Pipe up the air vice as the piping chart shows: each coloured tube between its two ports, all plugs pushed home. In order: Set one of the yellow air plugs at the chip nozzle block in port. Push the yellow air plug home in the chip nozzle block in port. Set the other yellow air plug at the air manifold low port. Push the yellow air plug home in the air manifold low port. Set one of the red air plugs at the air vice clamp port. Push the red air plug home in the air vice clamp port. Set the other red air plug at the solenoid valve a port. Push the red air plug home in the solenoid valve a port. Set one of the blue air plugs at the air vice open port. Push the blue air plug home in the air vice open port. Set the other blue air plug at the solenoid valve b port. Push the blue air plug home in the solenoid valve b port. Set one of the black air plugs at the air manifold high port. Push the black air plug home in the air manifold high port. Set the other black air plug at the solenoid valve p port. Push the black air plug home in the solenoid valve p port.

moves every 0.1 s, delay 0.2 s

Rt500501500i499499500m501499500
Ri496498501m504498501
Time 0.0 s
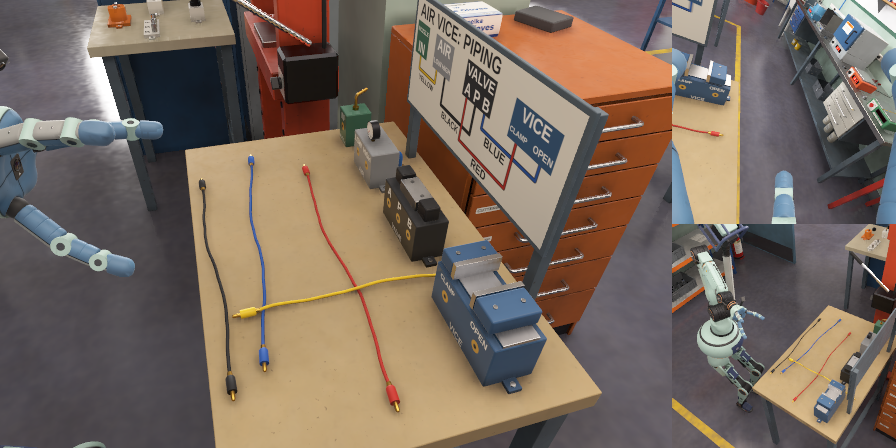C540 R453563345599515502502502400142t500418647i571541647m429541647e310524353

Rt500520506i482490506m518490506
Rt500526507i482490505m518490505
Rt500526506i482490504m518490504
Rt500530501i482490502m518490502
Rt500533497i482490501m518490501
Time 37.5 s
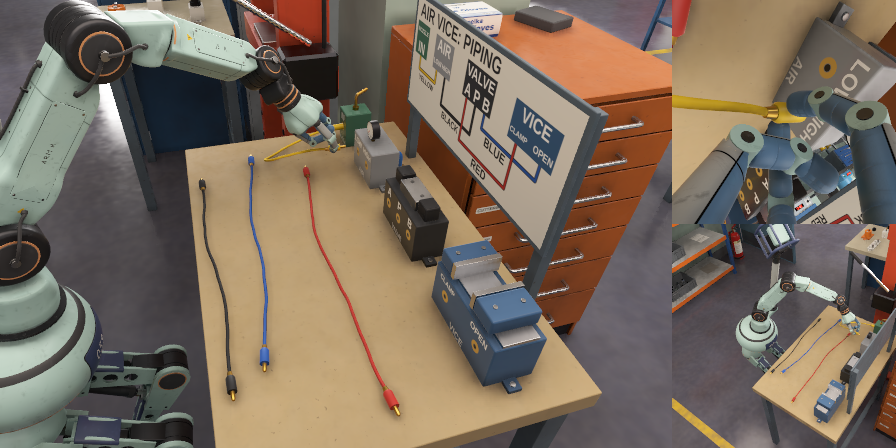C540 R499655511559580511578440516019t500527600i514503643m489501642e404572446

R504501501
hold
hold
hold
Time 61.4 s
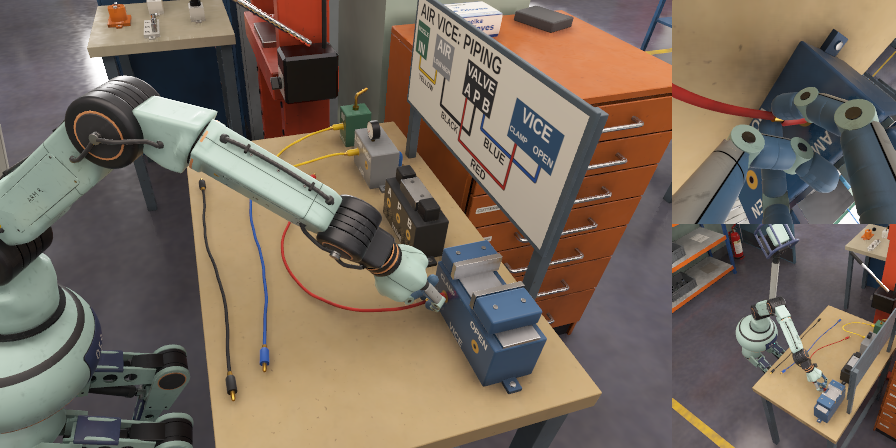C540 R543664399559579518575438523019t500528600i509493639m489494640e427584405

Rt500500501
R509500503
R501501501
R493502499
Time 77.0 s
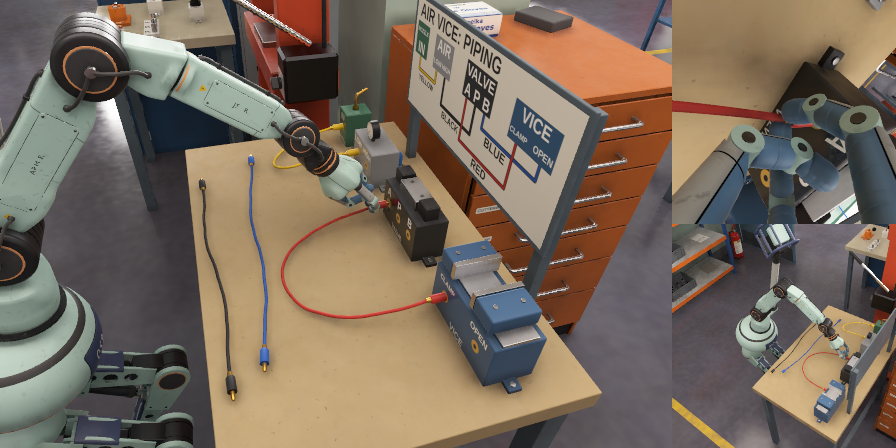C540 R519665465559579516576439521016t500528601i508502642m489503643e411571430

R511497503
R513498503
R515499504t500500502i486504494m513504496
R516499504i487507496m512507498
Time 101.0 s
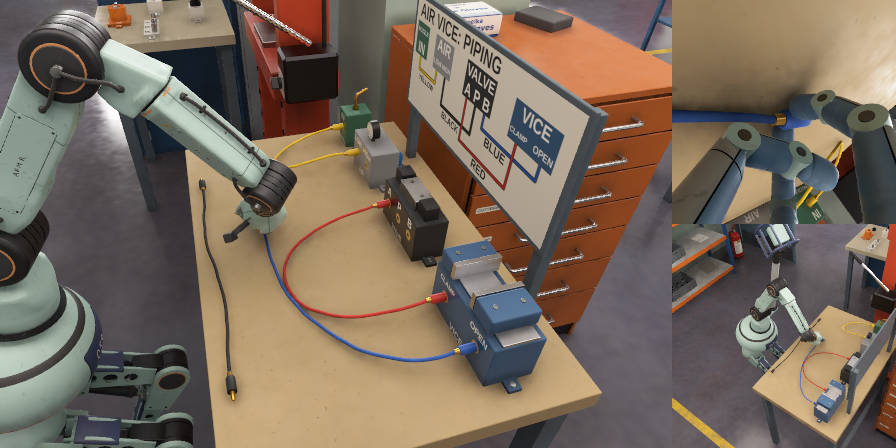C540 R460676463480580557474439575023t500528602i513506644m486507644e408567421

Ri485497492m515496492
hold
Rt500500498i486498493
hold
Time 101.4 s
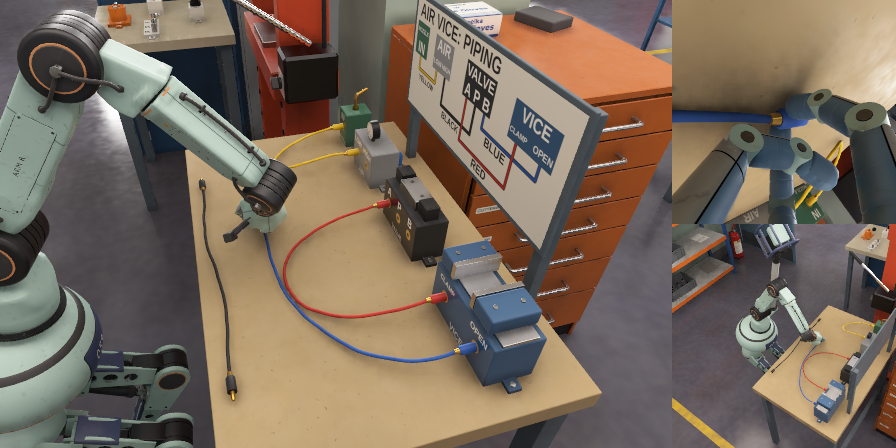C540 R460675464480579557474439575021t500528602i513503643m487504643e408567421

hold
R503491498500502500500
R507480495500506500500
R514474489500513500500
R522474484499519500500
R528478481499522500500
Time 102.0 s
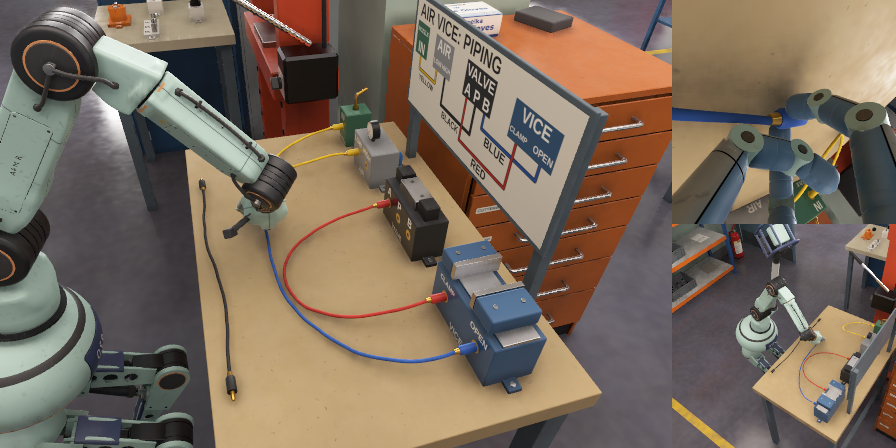C540 R461673463481579558476439576021t500528600i513503643m487504643e406566421

R531482480500525500500
R532486479500526500500
R531489481499526500500
R531492482499526500500
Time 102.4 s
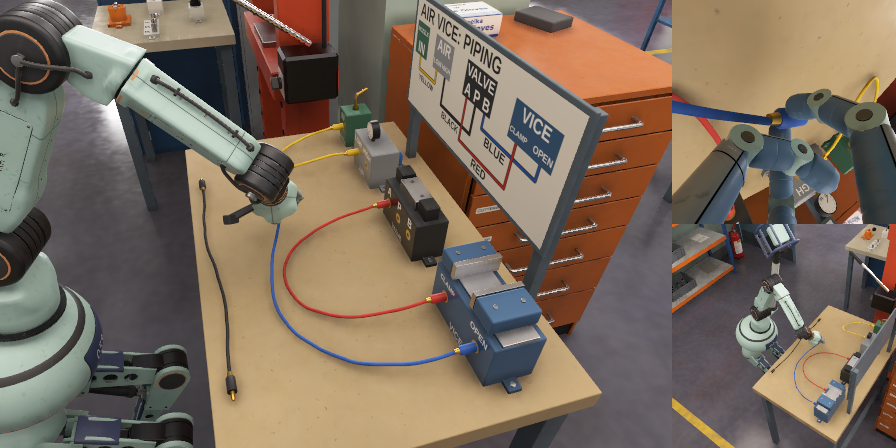C540 R473661455502580560503440580021t500528600i513503643m487504643e400562418

R532493482499526499500
R532494483499526499500
R533495485499526500500
R534496486499526500500
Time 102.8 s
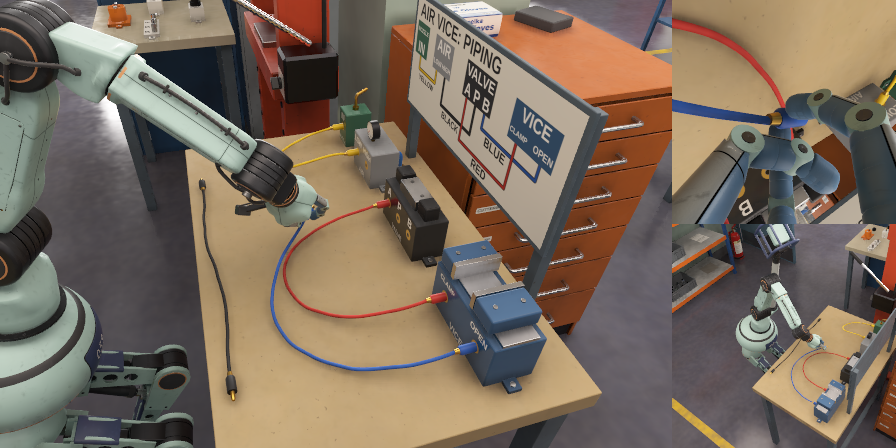C540 R486658447522580556530440574021t500528600i513503643m487504643e399562417

R535497487499526500500
R537499487499526500500
R539500488499526499500
R539501492499524499500
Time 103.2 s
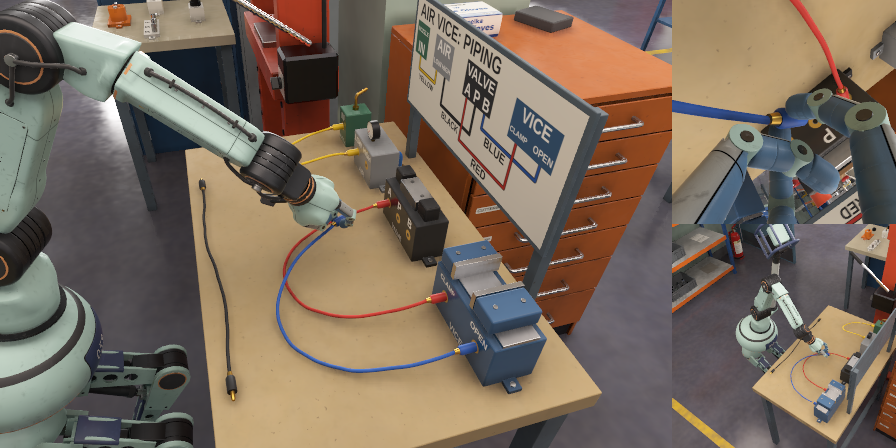C540 R503655439543581540560441554021t500528600i513503643m487504643e400563417

R536502496499520500500
R530503499499516500500
R522504502499511499500
R512502502500506499500
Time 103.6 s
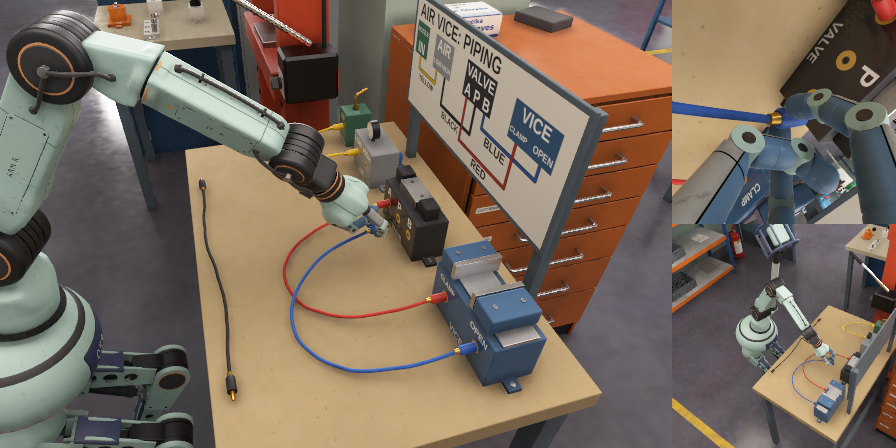C540 R520655434554581522575442530021t500528600i513503643m487504643e408567419

hold
hold
hold
hold
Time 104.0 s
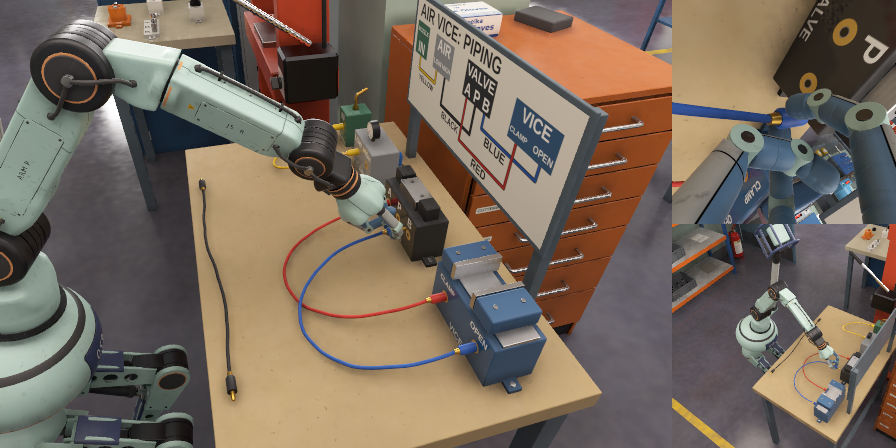C540 R527656435556581517578441522021t500528600i513503643m487504643e412570420

hold
hold
R499506503
R499512505500500499500
R500516506500501499500
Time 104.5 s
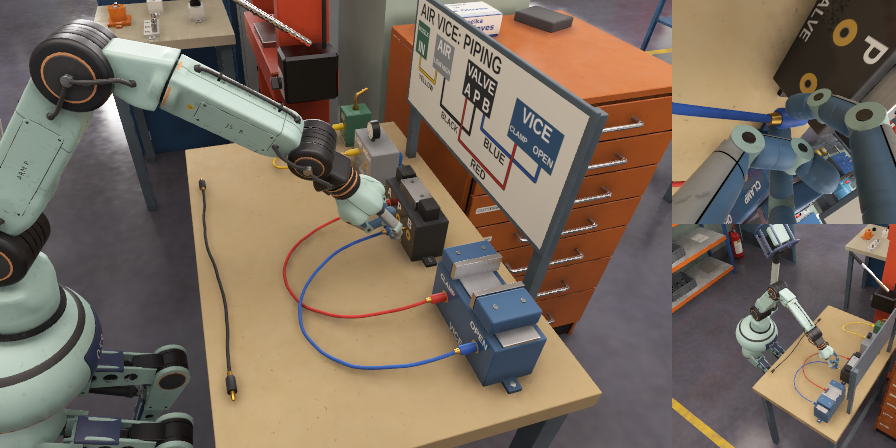C540 R526656435556581517578441522021t500528600i513503643m487504643e412570420

R501516507500501498500
R502512507
R503507505
R503504502
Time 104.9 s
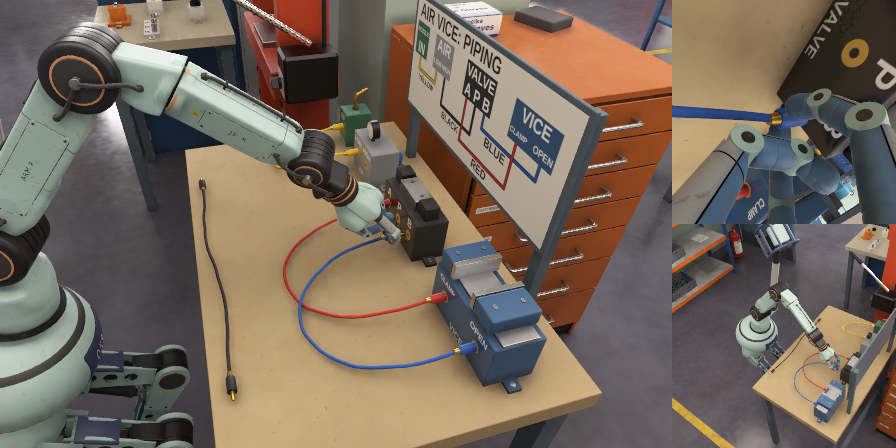C540 R527662437558580516577440522021t500528600i513503643m487504643e414571421

hold
R500500500
hold
hold
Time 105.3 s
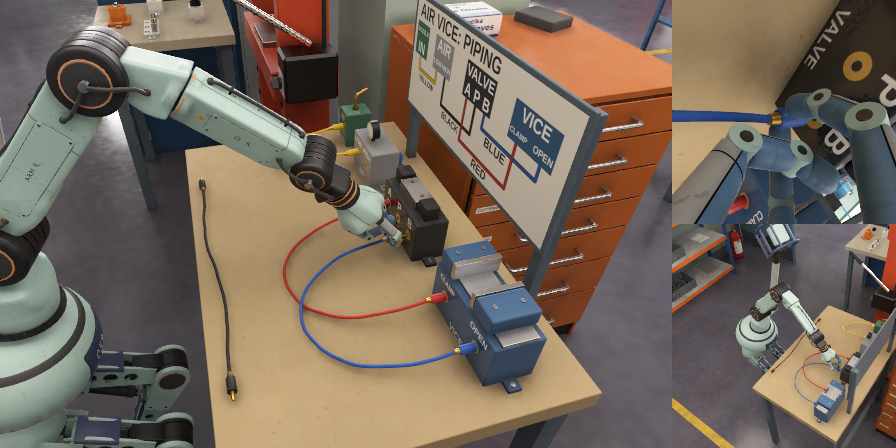C540 R528665439558580516577439522021t500528600i513503643m487504643e415573422

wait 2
R501499500501501499500
R502499500
R504499501500500499500
R505500502
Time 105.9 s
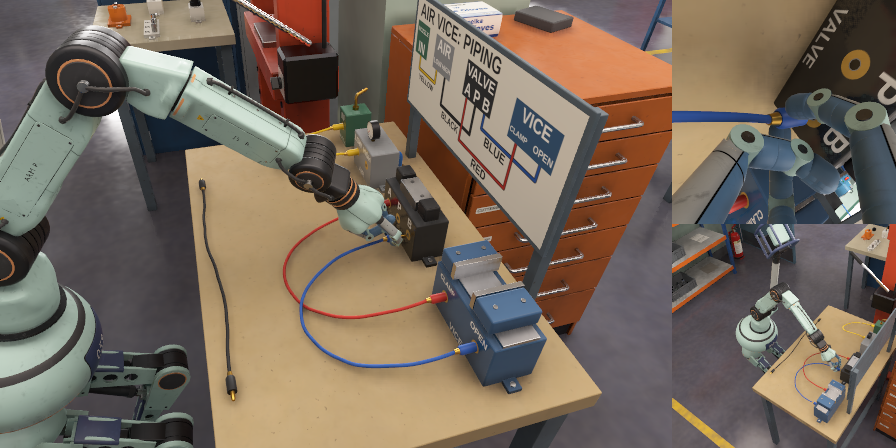C540 R528664439559579516576439521021t500528600i513503643m487504643e415573422

R507500502
R508499502
R508499502
R508500502
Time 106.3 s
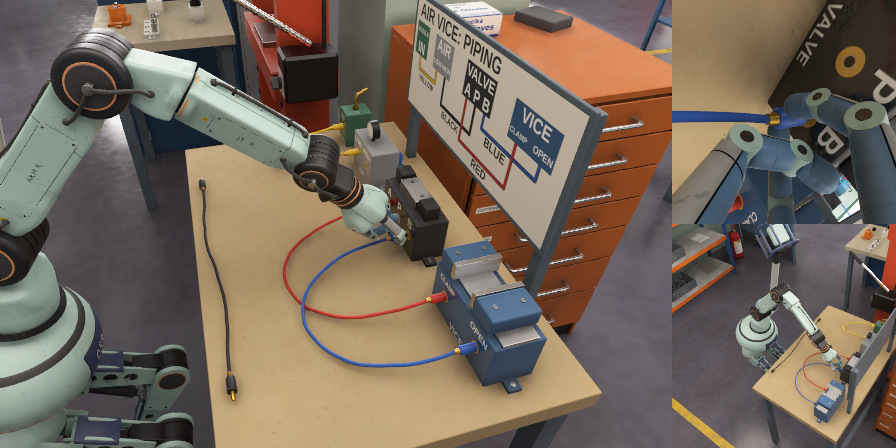C540 R530664439560579516576438521020t500528600i512501642m487502643e416574422

R506500502
R503500501
R500501500
R498501500
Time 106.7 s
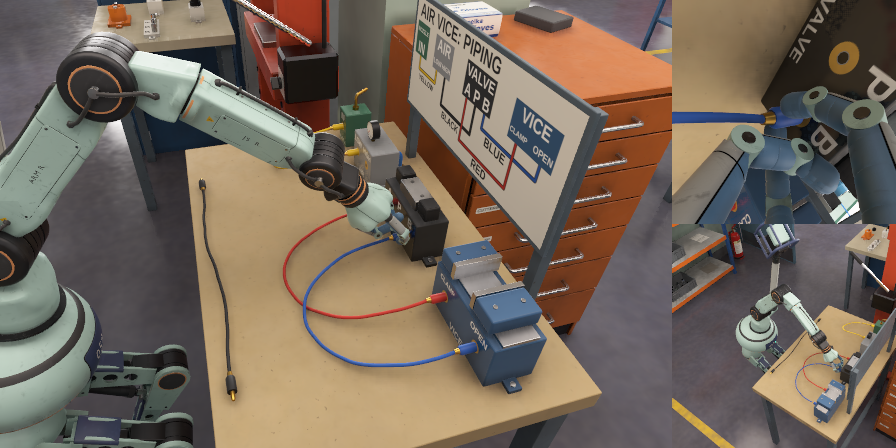C540 R532664440559579516576438521020t500528600i512499641m487500642e418575422

hold
hold
R500500500
hold
Rt500500502i504503499m497503499
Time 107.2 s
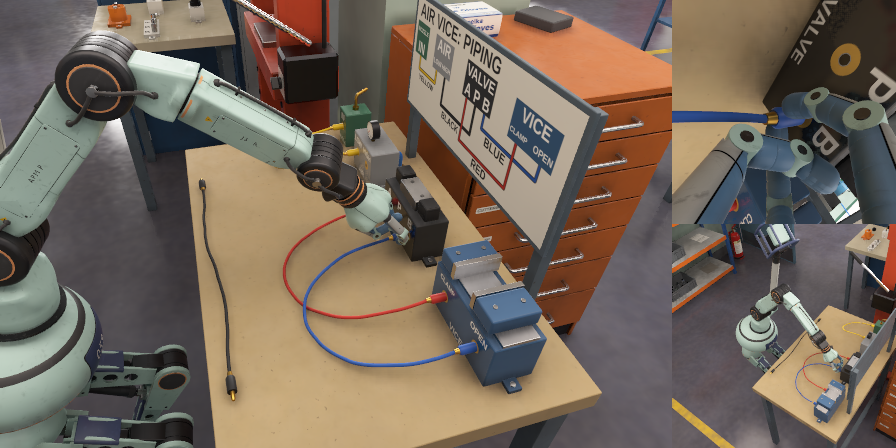C540 R531664440560579516576438521020t500528600i512500642m486501643e417575422

Rt500500499i507504499m493504499
Ri507504499m493504499
Ri507504498m493504498
Ri508508503m493507502
Rt500500501i504507505m497506504
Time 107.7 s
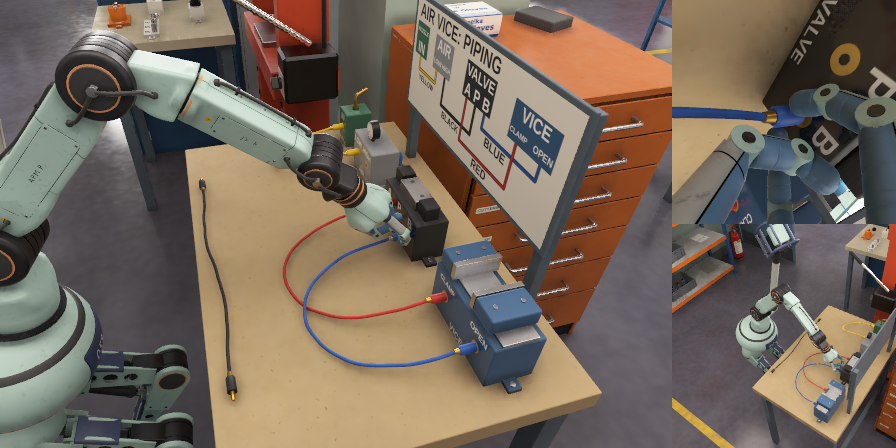C540 R531664440560579516576438521028t500528600i518504640m481505641e417574422

Ri499504504m501504504
Rt500500502i498502503m502502503
Rt500500502i498501502m502501502
hold
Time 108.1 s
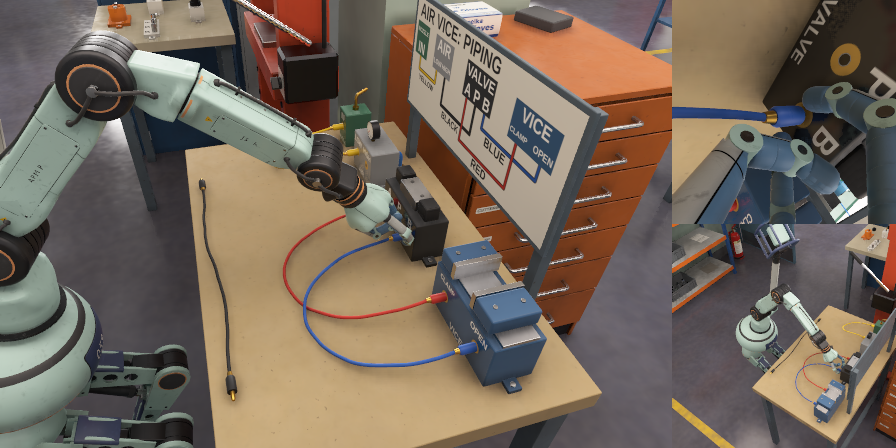C540 R531664440560579516576438521036t500528600i522511644m477511645e417575422

Ri500501501
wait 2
R495501499
R491502497
R490502497
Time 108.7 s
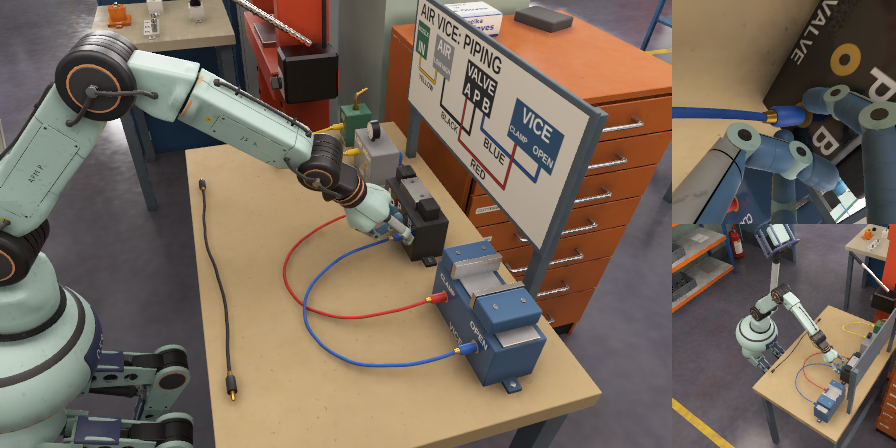C540 R531664440560579516576438521036t500528602i522512646m478512646e417575422

R490502497
hold
R498500499
hold
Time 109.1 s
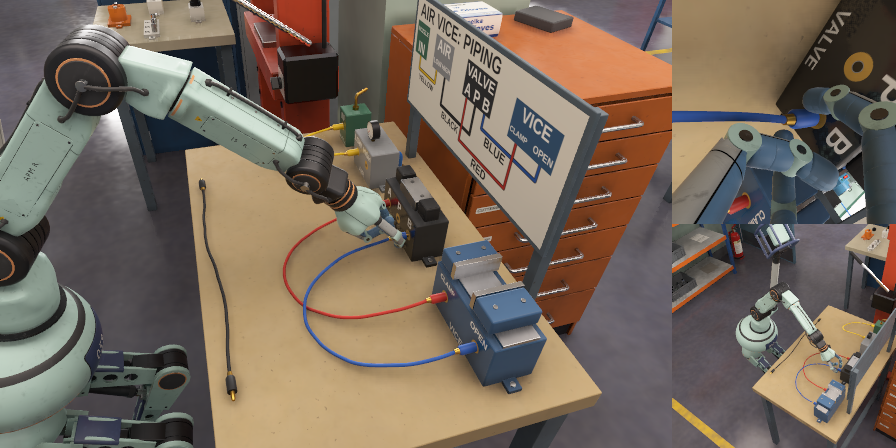C540 R527665439560579516576438521036t500528602i522512646m478512646e415572421

hold
Ri492495500m508496500
Ri487492495m514493495
Ri486492494m514492494
Ri486492493m514492493
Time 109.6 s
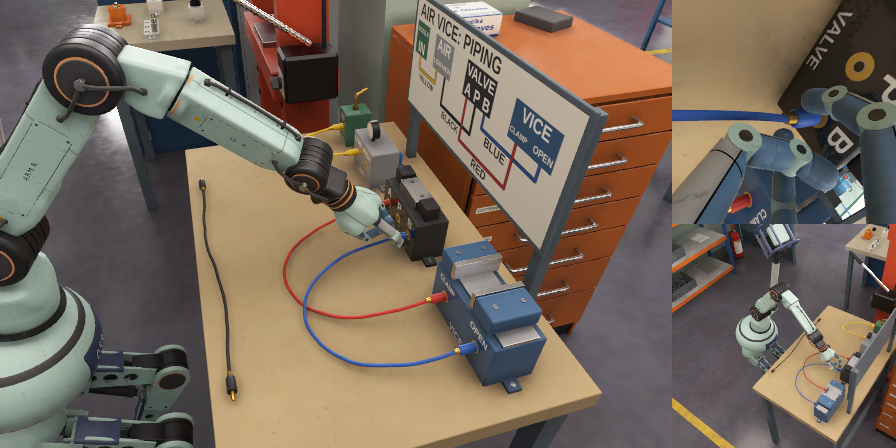C540 R527665439560579516576438521034t500528602i521512647m480511647e414572421

Ri487494494m513493493
Ri486495493m514494492
Ri486496492m515495490
R499500500t500500499m515496491
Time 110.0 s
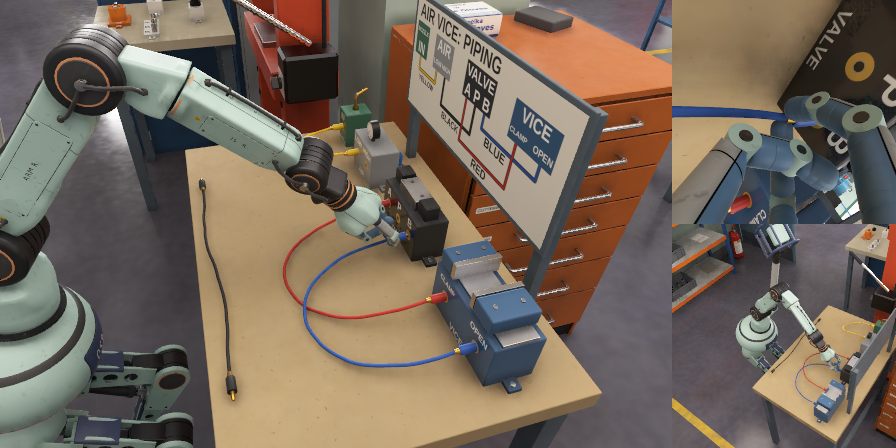C540 R527665439560579516576438521017t500528602i510503643m490503643e414572421

Rt500500498
hold
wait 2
R503498501
R508497502
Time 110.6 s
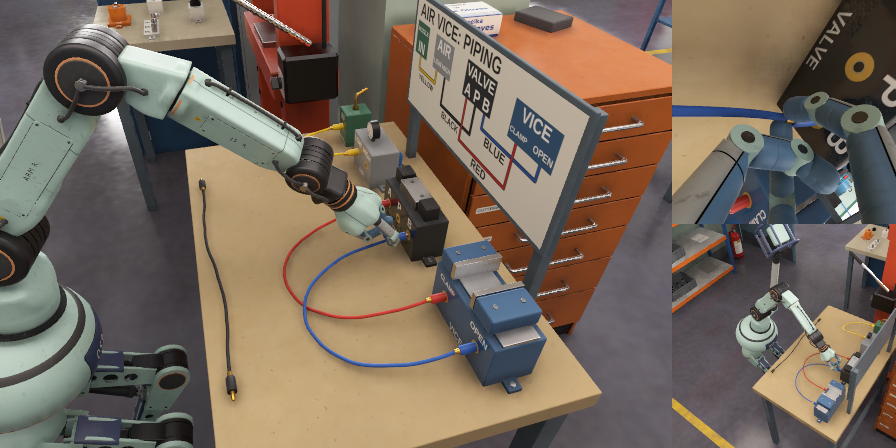C540 R527665439560579516576438521016t500528600i510503643m490503643e414572421

R511497502
R513498503
R514498504
R514498504i487506496m514505495
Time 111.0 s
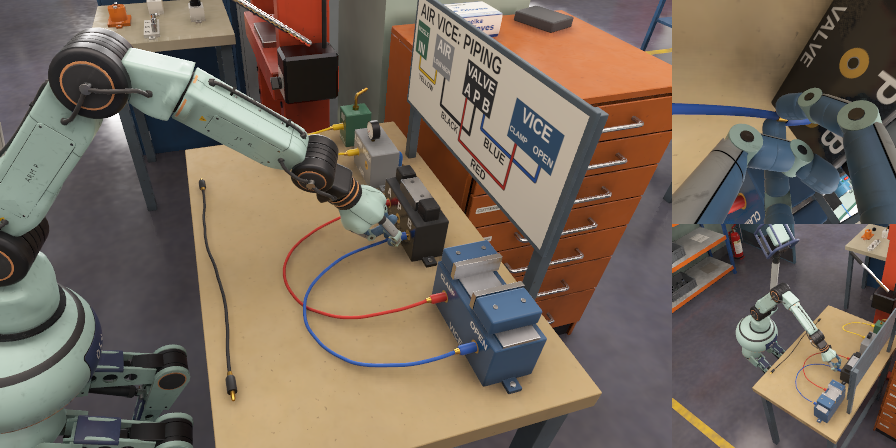C540 R529664439559579516576439521017t500528600i510496640m490496640e416573422

R514498504t500500499i486507496m515507495
R512499503
hold
R508500502t500500501
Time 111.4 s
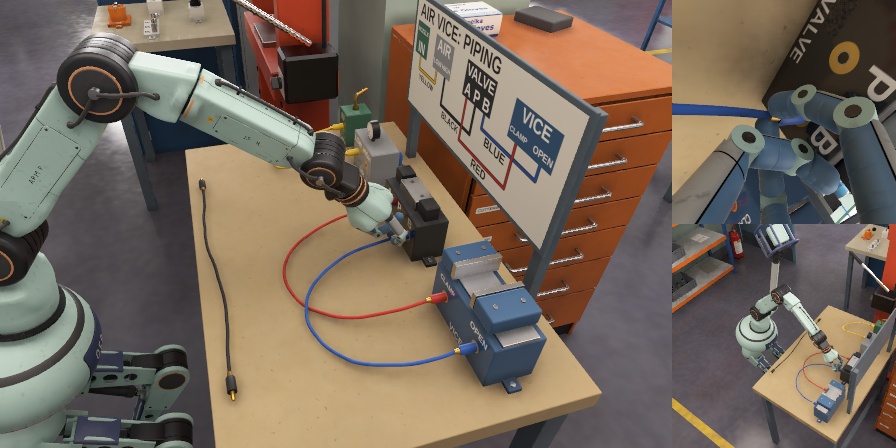C540 R532664440559579516577439521021t500528600i510490637m490490637e418575422

R500501500
R493501498
R490502497
R490502497
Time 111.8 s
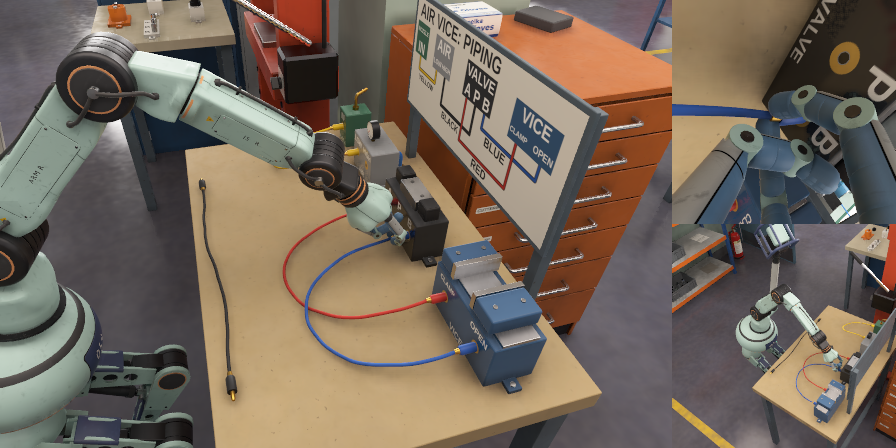C540 R531664440559579516576439521019t500528600i510493639m490493639e418575422

R493502498
Ri486497492m515497491
R497500499t500500499i485495491
Rm515495490
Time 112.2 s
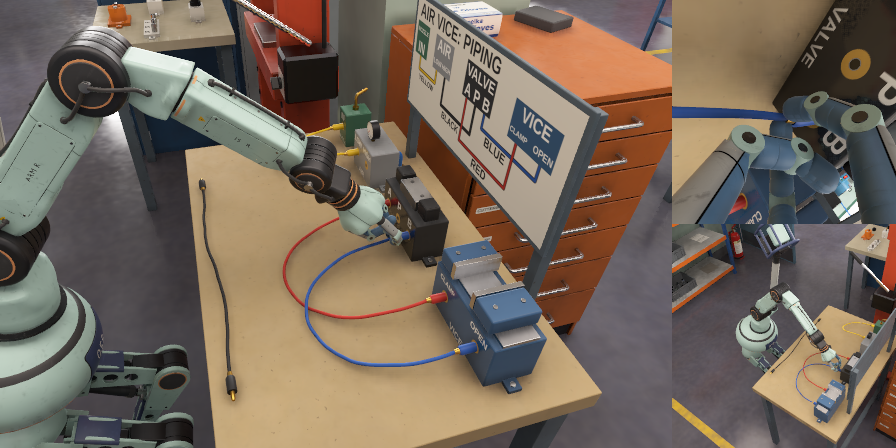C540 R528665439560579516576438521016t500528601i510503642m491503642e415573422

Ri503503499m497502499
Rt500500501i507504499m493504499
Ri508504499m493504499
Rt500500502i508503499m492503499
Rt500500502i510506502m490506502
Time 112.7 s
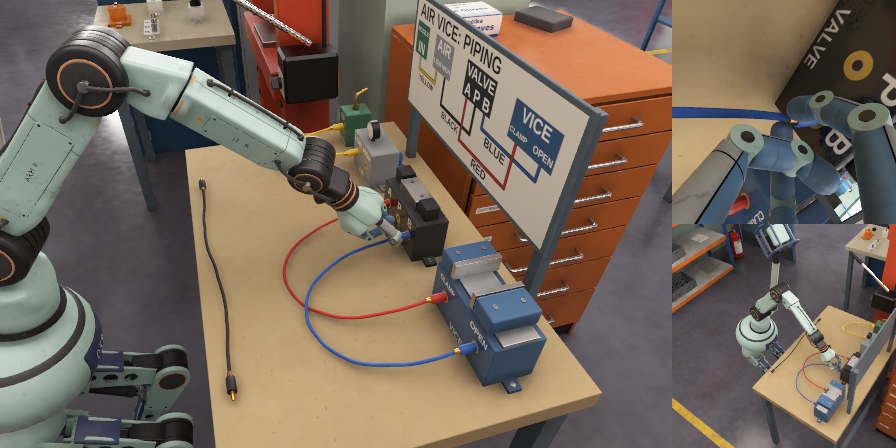C540 R528665439560579516576438521022t500528600i513505642m487505641e415573421

Ri506505504m494505504
Ri502504504m498504504
Rt500500498i499502503m500502503
hold
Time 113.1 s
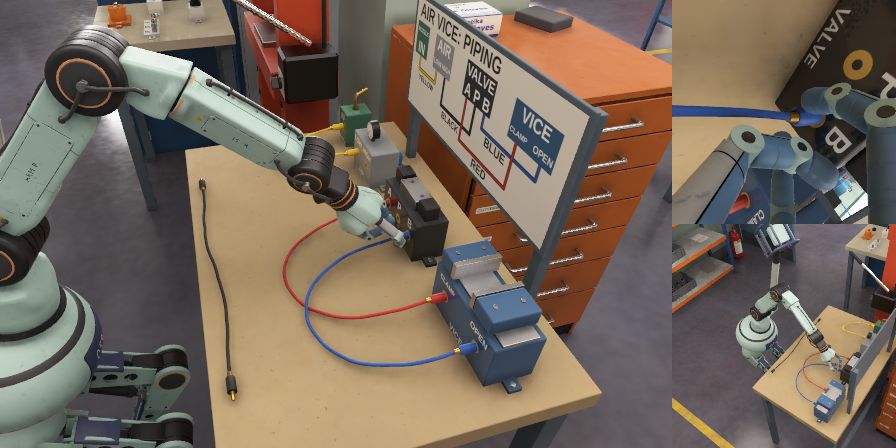C540 R528665439560579516576438521035t500528602i522510643m478510643e415572421

Rm500500501
Ri500500501
hold
Rt500500501
R499498500
R493491502t500500502
R485484504500498500500
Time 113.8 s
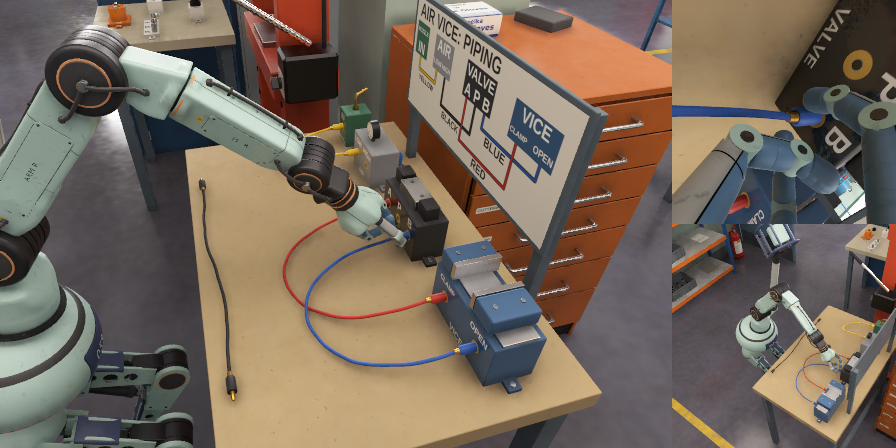C540 R528665439560579516576438521036t500528601i522512647m478512646e415572421

R472481509500492500500
R461481514500486500500
R453483519500482500500
R448486522500479501500
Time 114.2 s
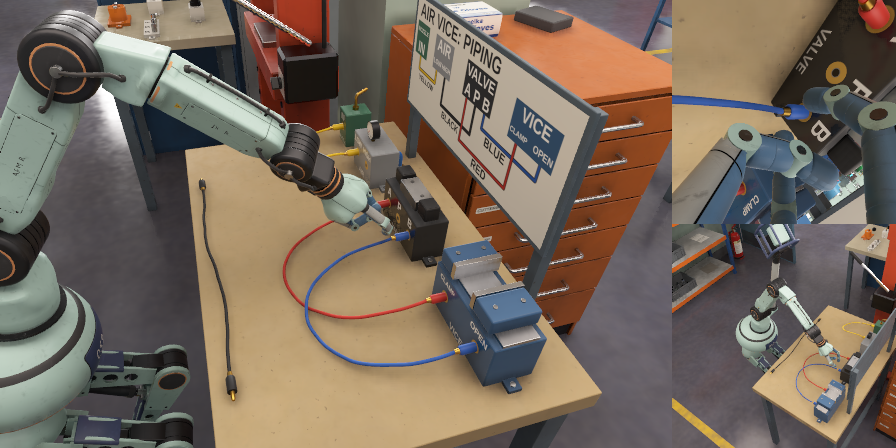C540 R518658442558578521574438527036t500528602i522512647m478512646e408567421

R446490523500477501500
R447493524501476501500
R446495526501474501500
R447497526500474501500
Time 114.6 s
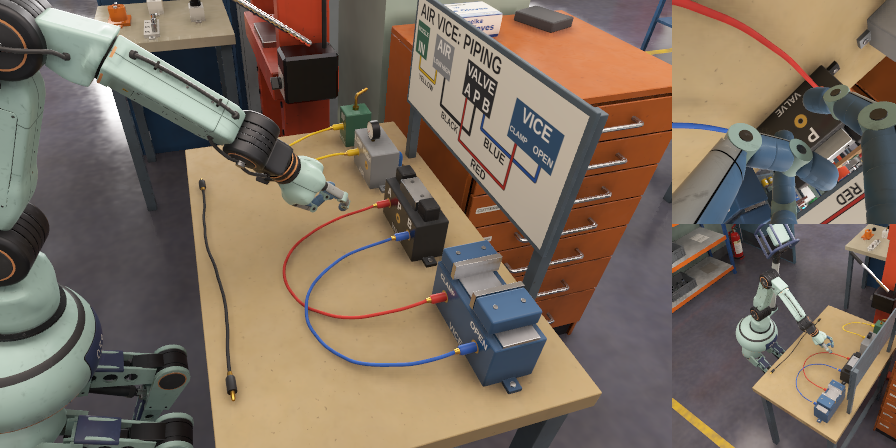C540 R498653450551579535564438546036t500528602i522512647m478512646e392559420

R447498526500473501500
R448500526500473501500
R448501527500474502500
R448503527500474502500
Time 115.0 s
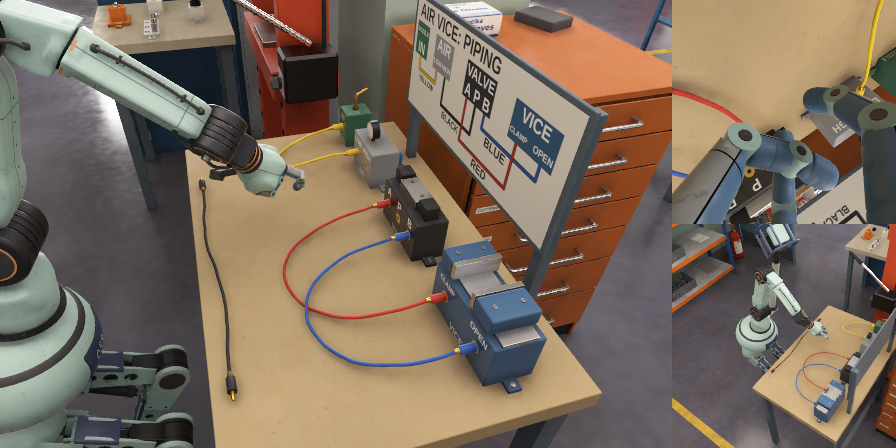C540 R474651462534579552542438567036t500528602i522512647m478512646e381555419

R447505528501473501500
R449507528501474501500
R449511529500476501500
R451513529500478501500
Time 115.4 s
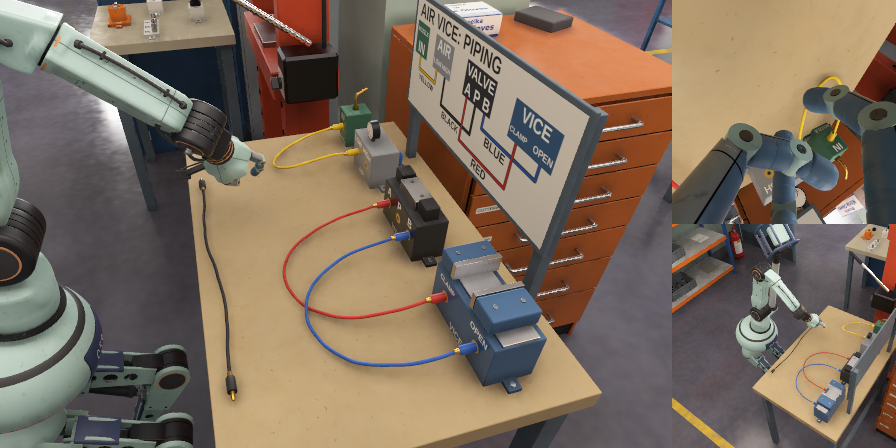C540 R448653475508579561510439578036t500528602i522512647m478512646e375553418

R457517526500480501500
R465520522500483501500
R477521516500487501500
R488518510501492500500
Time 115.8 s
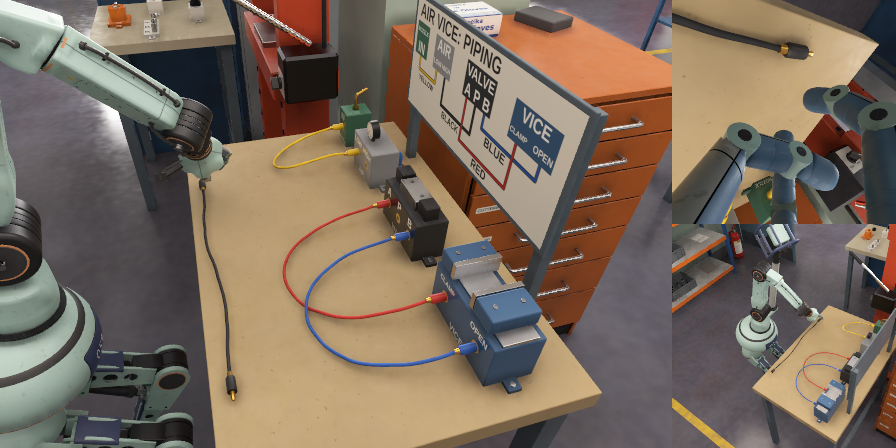C540 R429658486491579560488439578036t500528602i522512647m478512646e375553418

R495511505501496500500
hold
hold
hold
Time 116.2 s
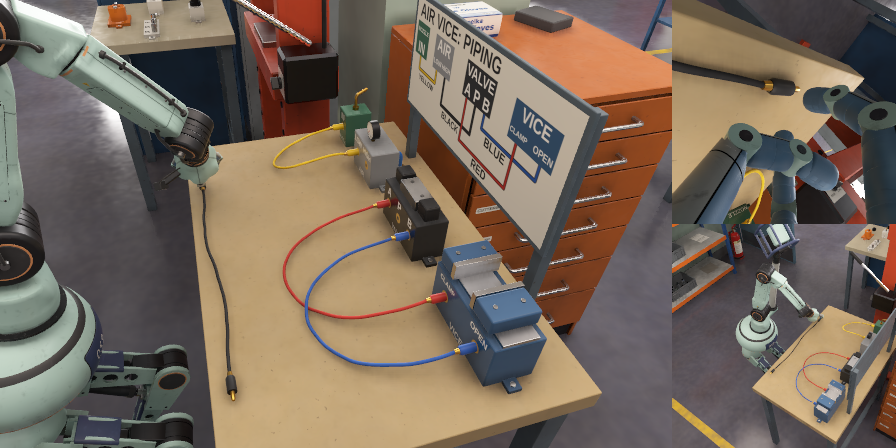C540 R422665491483579559477439576036t500528602i522512647m478512646e381555421

R499507504
R498514507
R498518507
R498519504
R499516502
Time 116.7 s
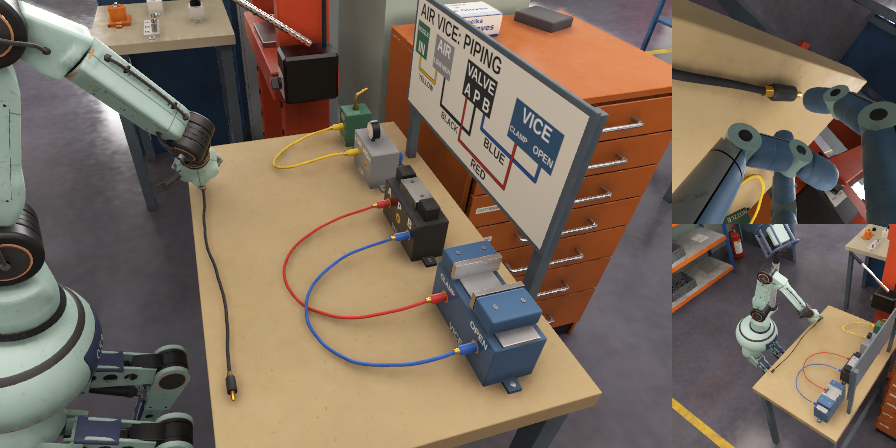C540 R422667492483579559478439576036t500528602i522512647m478512646e383556422

R500511501
R500506500
hold
hold
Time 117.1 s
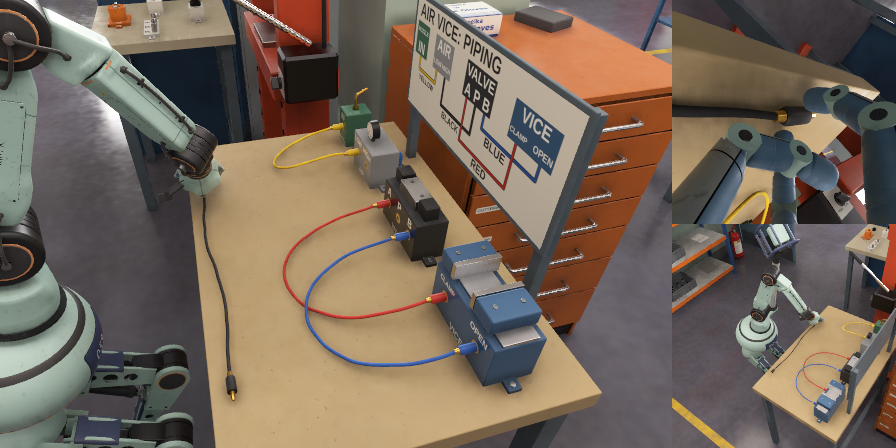C540 R421675494483579559478439576036t500528602i522512647m478512646e388558426

hold
Ri492495500m508496501
Ri486492494m513493495
Ri485492493m514492494
Ri485491491m515491491
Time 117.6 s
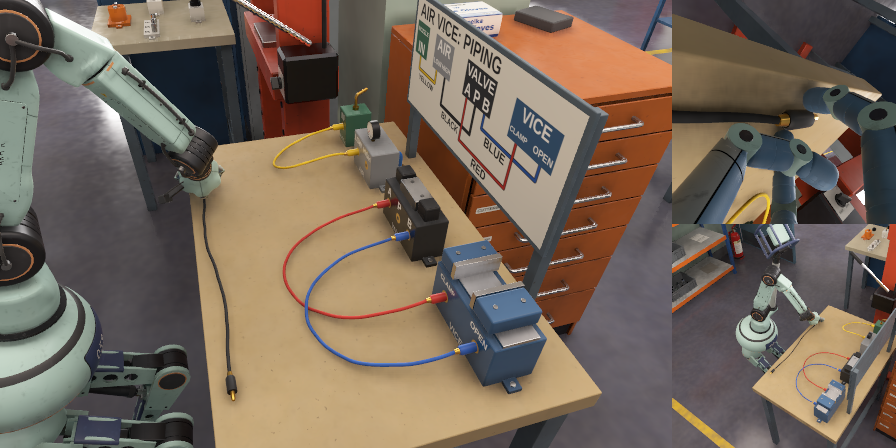C540 R421676494483579559478439576036t500528602i522512647m478512646e388558426

Ri485492491m515492491
Ri485493491
hold
Ri485496492
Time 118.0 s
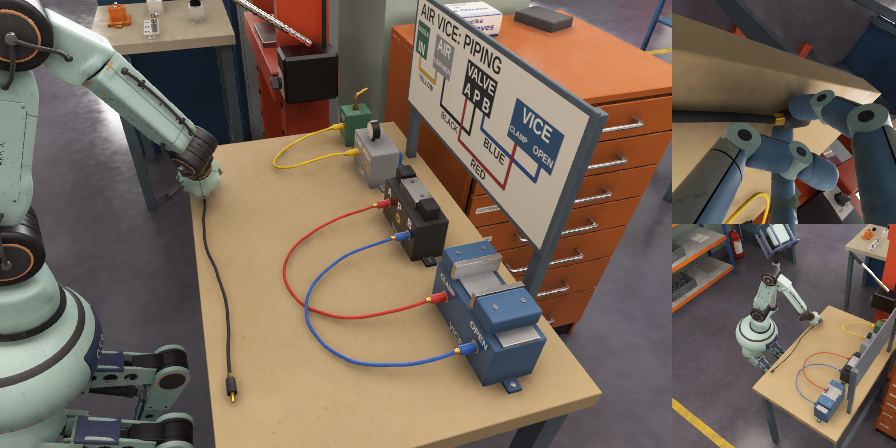C540 R421675494483579559478439576022t500528602i513505643m487506644e388558426

Rm514495492
hold
hold
hold
hold
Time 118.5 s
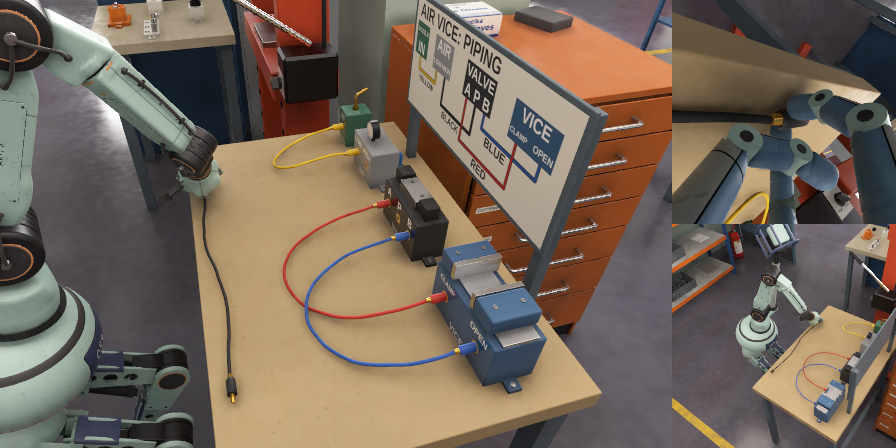C540 R421675494483579559478439576021t500528602i513504643m487505643e388558426

R504491500499502500500
R509480499498505500500
R520474499497511499500
R532473499495518499500
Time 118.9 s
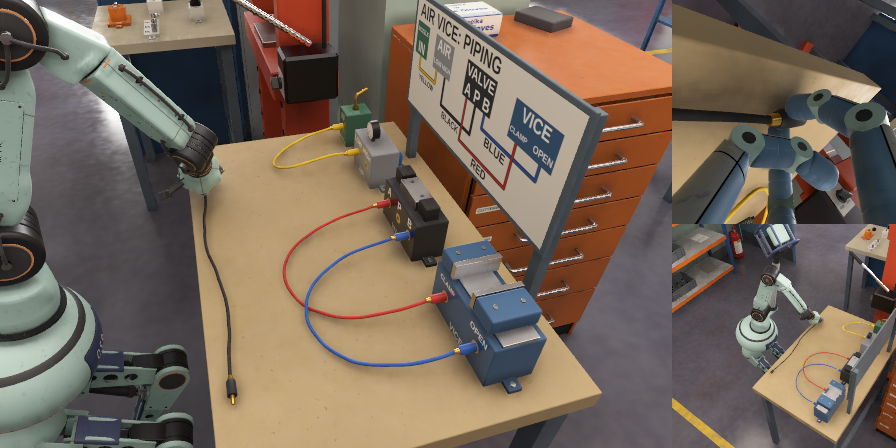C540 R423673494484579559479439577021t500528602i512503642m486503643e387557425

R540477500494522500500
R544482500495524500500
R546485501495526500500
R544488501496526500500
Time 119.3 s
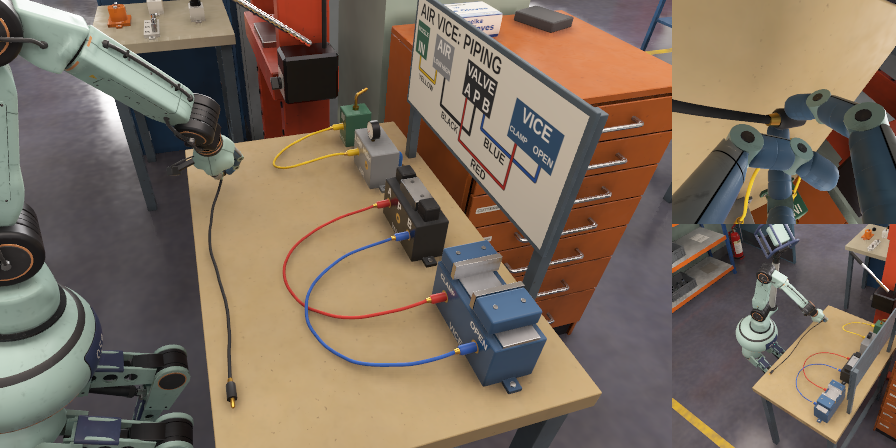C540 R435663493498583556497444583021t500528602i512503642m486503643e381555421

R544491501497526500500
R544493501498526500500
R544495502499526500500
R544497503500526499500
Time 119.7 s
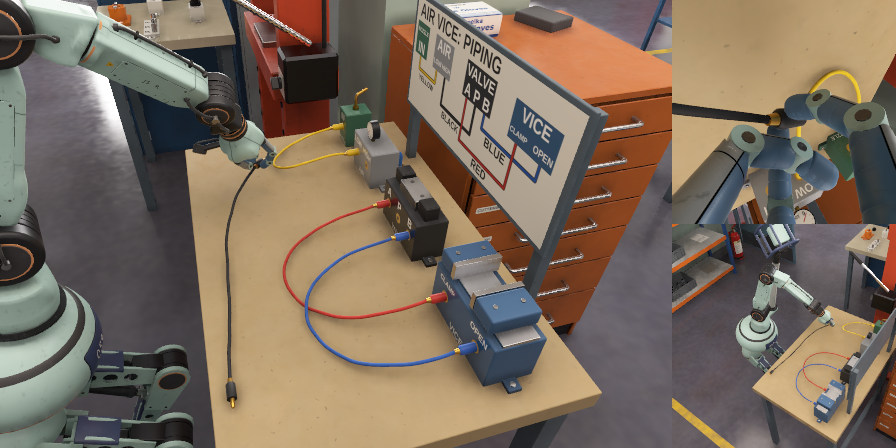C540 R458657493519586547534449579021t500528602i512502642m486503643e384556423

R545497504500527498500
R546498504501526497500
R547500505502526496500
R549501506502526496500
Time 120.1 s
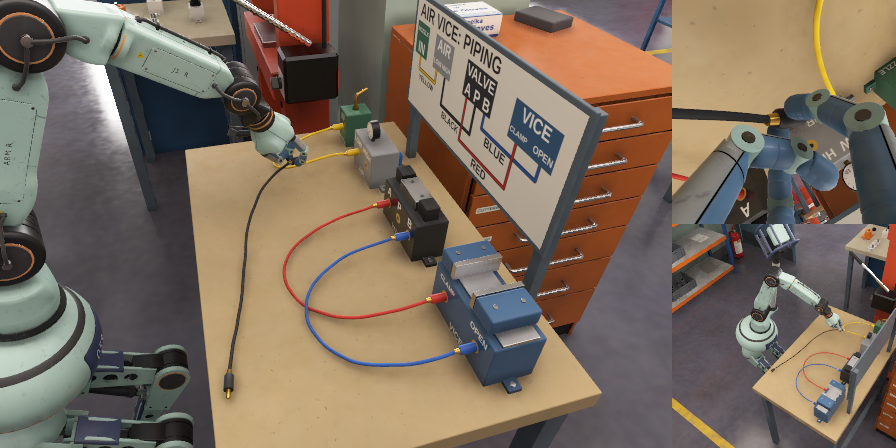C540 R478655494536586536562449560021t500528602i512502642m486503643e391560428

R547502507502523495500
R542504506502519495500
R532504506501514496500
R522504505500510497500
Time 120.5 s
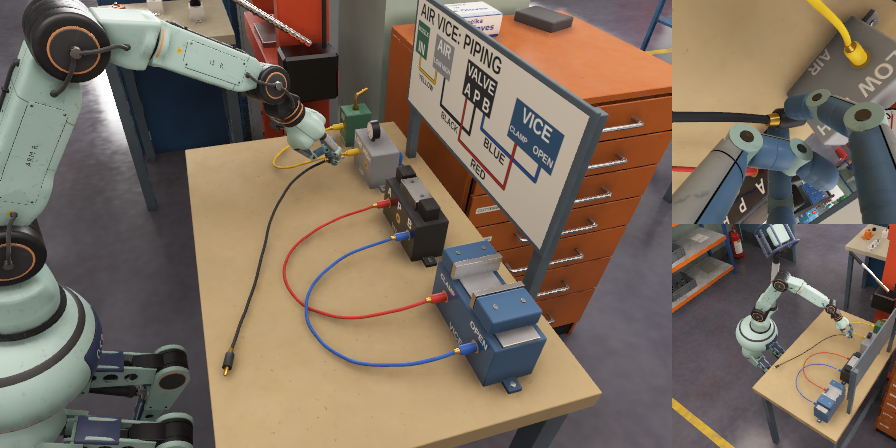C540 R500655497552583523576444533021t500528602i512502642m486503643e401566436

R511503503
R503501501500502499500
hold
hold
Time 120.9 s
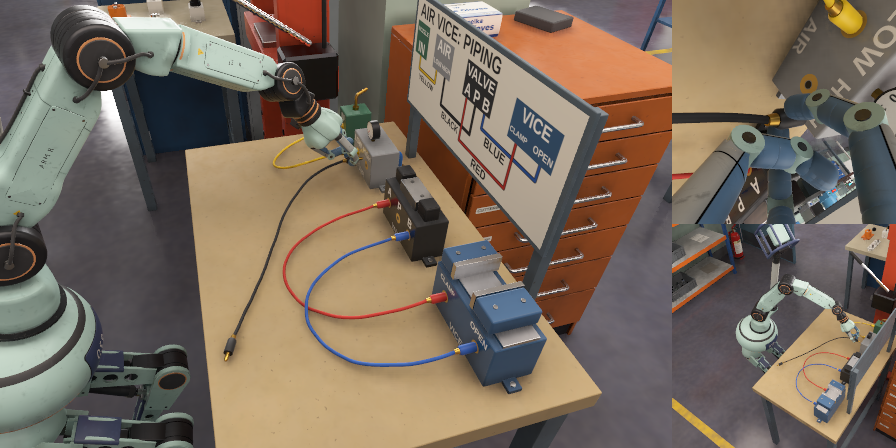C540 R508656498556581517578441523021t500528602i512502642m486503643e408572441

hold
hold
R499506502500500499500
R499512505501501499500
R500515508501502498500
